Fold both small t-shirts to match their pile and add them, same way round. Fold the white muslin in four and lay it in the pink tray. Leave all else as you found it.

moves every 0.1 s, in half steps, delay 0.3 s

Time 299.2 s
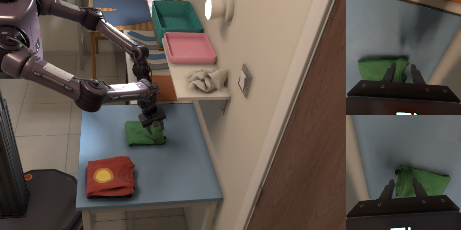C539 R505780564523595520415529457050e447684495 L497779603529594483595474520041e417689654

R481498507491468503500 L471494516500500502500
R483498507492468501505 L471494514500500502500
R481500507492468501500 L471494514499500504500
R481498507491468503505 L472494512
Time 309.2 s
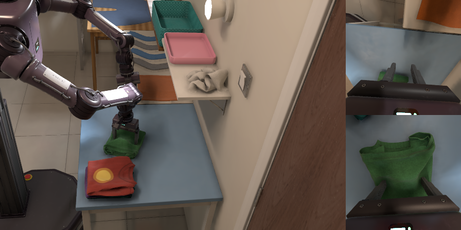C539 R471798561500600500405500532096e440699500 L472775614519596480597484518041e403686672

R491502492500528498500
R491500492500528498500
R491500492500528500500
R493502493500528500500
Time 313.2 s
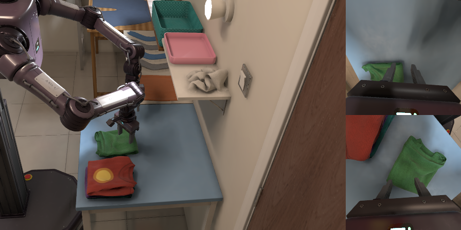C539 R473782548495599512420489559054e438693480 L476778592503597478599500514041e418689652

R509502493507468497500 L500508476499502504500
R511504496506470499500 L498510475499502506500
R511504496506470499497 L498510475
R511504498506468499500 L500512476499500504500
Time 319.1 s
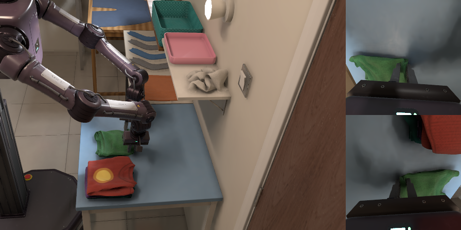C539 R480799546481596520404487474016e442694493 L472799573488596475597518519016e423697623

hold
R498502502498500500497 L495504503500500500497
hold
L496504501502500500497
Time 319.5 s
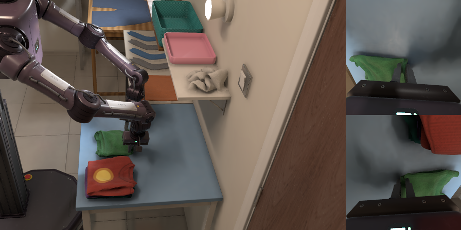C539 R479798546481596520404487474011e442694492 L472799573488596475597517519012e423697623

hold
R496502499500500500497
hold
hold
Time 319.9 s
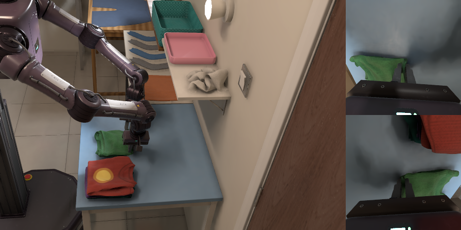C539 R479798546481596520404487474009e442694493 L472798573487596476596518520010e424697622

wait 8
R496492499500500498500 L494492501500500498500
R492478499501502496500 L494478501501500496500
R490460496501504494500e500480460 L493462503499500492497
R486446496499504494500 L492446501499502492500
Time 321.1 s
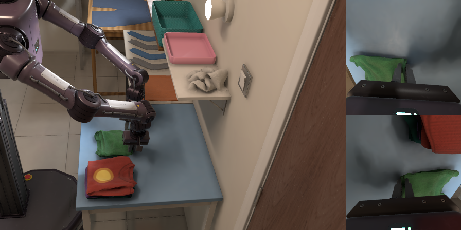C539 R479798546481596520404487474008e442694492 L472798573487596476597517520010e424697623

R486438498499504492500 L490438500501502492500
R484438497501504492500 L488438500501500492500
R483440495501504494500 L486440498501500492500e501480535
R483440495501504494500 L485440495501502492500
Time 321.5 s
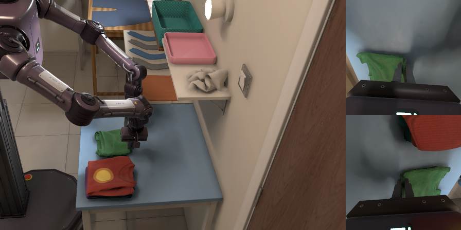C539 R478789545486597520403491476007e441690481 L471789573492597476597513519008e422696635

R483440493501504494500 L485440495501502492500
R483440493501506494500 L484440497501500492500
R486440496501506492500 L488440498501500492500e503476521
R488442496501504492500 L492440499499502492500e511460518
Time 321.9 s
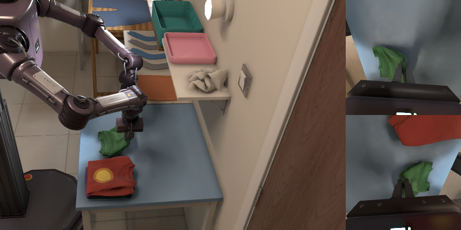C539 R474776544492597522402497479007e438685471 L469776572499597477598506518008e422692643

R492440497501504494500 L494440497501502492500e518444515
R493440495501504494500 L496440497501500492500e518438511
R495440493501502494500 L499440496501500492500e515444508
R495438493501504494500e501460484 L497440493501500494500e514454500
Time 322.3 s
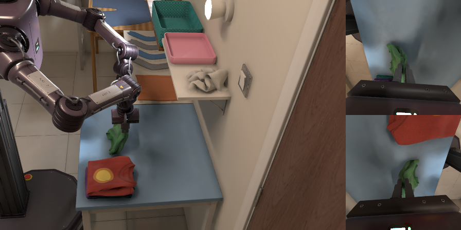C539 R472763543499597523401503483007e436681465 L467763572505597478598499518008e423683648

R495440491501504494500e501452484 L499438492501500494500e514450498
R500438490501504492500e499452484 L501438492501502492500e510450500
R500440490501504492500e498456486 L501440492501502492500e509442495
R500444490501504494500e498456488 L502444490501500492500e507446493
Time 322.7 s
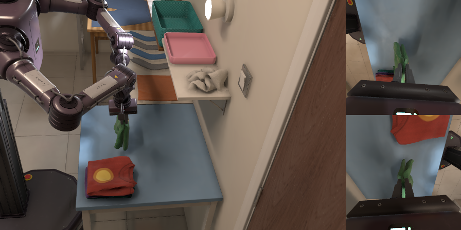C539 R471749541504597524401507486007e435673460 L467750570510597479598494518008e426672649

R499454492501502496500e499468494 L501454492501500494500e505460493
R501468496501502496500 L499468496501500496500e505472493
R500484500 L498482500
hold
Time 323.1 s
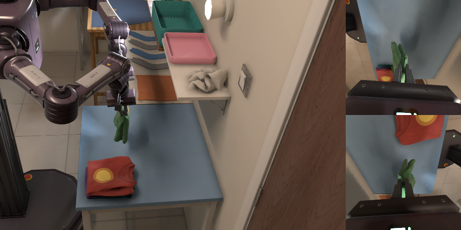C539 R472737539510597524401513488007e433664456 L468737568516597480598488518008e428661648

hold
L498500502
hold
hold
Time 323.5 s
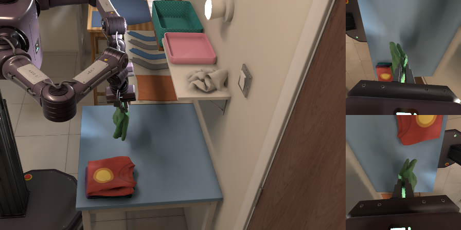C539 R472734539511596525402514489007e433663456 L468734567517597480598487518008e428659648

L498498502
R497498506
hold
hold
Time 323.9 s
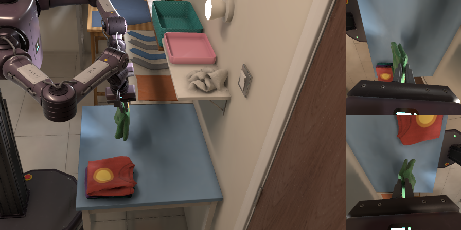C539 R472734539511596525402514489007e433663456 L468734567517597480598487518008e428659648

hold
hold
B500494500
B500482500
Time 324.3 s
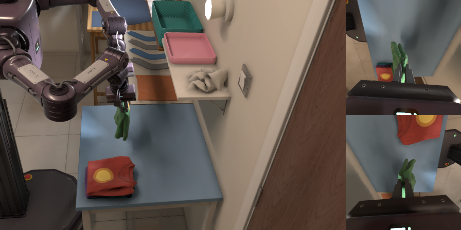C539 R472734539511596524402514489007e433663456 L468734567517597480598487518008e428659648

B500468500
B500460500
B500459500
B500465499
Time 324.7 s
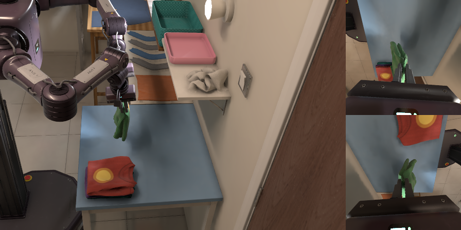C539 R472734536511597524402514489007e435663449 L469734564517596479597487518008e429659641

B500477500
hold
hold
hold
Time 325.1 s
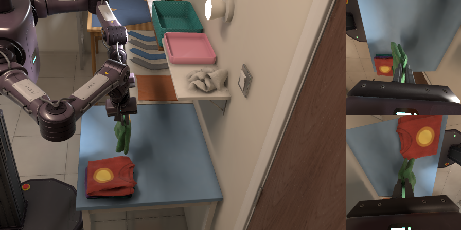C539 R476735516511596525401514489007e437663434 L472734544517597481598487517008e432659626

hold
hold
hold
hold
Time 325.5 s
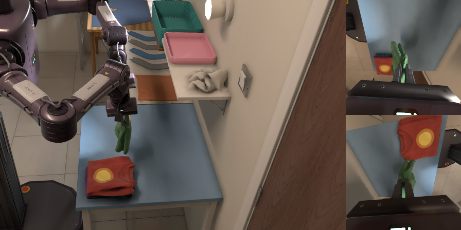C539 R475734519511596524402514489007e437663435 L471734548517596479597487518008e431659627

hold
hold
hold
hold
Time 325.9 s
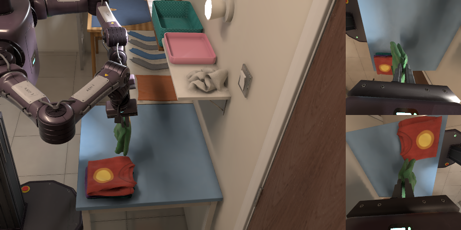C539 R476734516511596525402514489007e437663434 L472734545517597480598487518008e432659626

hold
hold
hold
hold
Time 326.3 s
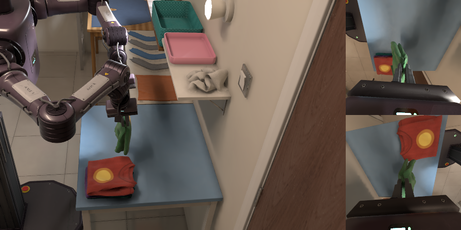C539 R475734517511596524402514489007e437663434 L472734546517597480598487518008e431659626

hold
hold
R501498492500500498500 L501498494500500498500
R507498483501502496500 L506498485501500496500
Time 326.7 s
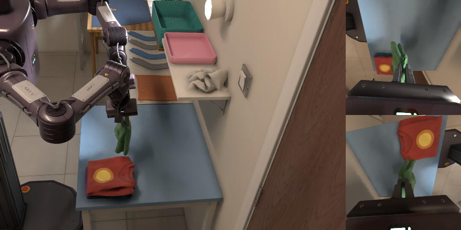C539 R475734517511596525402514489007e437663434 L472734545517597480598487518008e431659626

R514498474501502494500 L514498476501498494500
R520498467501502492500 L517496468501498492500
R522498461499502492500 L520496465502498490500
R521498461499502492500 L520498463502498490500
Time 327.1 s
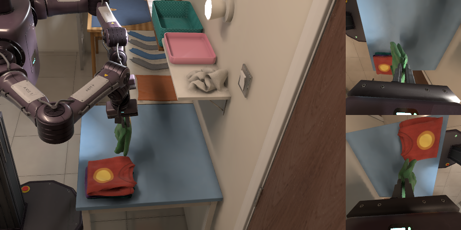C539 R477734515512596525402515490007e435663432 L473734543518596480597485518008e433659623

R520498463501502492500 L518498462499498492500
R518498462501502492500 L518498462499498492500
R519498460500502490500 L518500462502498490500
R519500460500502490500 L518502462502498490500
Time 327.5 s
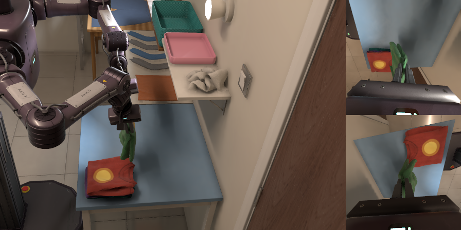C539 R482734506518595525403521491007e429663427 L478734535525595482596479519008e436659615

R519502460501502492500 L516502462501498492500
R519504460501502492500 L516504462501498492500
R517506460501502492500 L518504462501500492500
R516506464501502492500 L516506464499500492500
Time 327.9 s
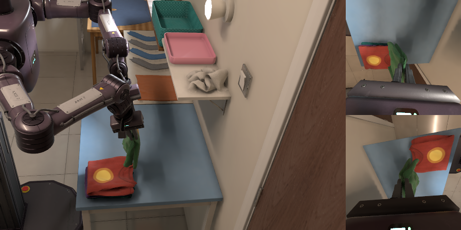C539 R487734497525594525404527492007e423663422 L483735526530594483594473521008e438659605

R513504472 L512504474499498492500
R507502481499502496500 L507502483
R503500492 L503500492
R498500500500500498500
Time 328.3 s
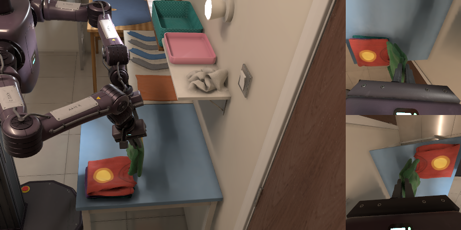C539 R491736488530592526406532494007e418663419 L487736517535592484592468521008e438660597

R498498502
hold
hold
hold
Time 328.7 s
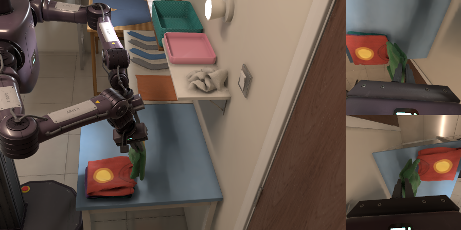C539 R492737487531592526406534494007e417663418 L488737515537592484592467521008e438660596

hold
hold
hold
hold
hold
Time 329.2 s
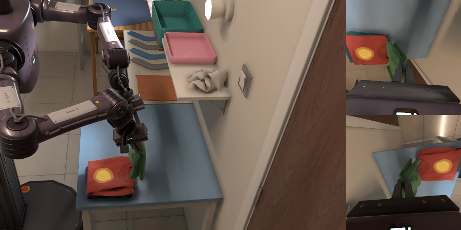C539 R492737487531591526406534494007e417663418 L488737515537592484592467522008e438660596

R498498500
R500500500 L500498502
R506504503 L506504503500500498500e501496492
R512510504e515502508 L512512504
R516518503500500498500e516500511 L515518505500500498500
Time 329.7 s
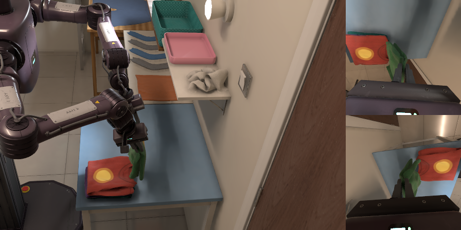C539 R492737486531591526406534494007e417663418 L488737515537592484592467522008e438660596

R515524505501502496500 L514526504501500496500
R504534503501502496500 L503534505501498494500
R496532499501502494500 L493534503501498494500
R484528497499502492500 L486526500501498494500
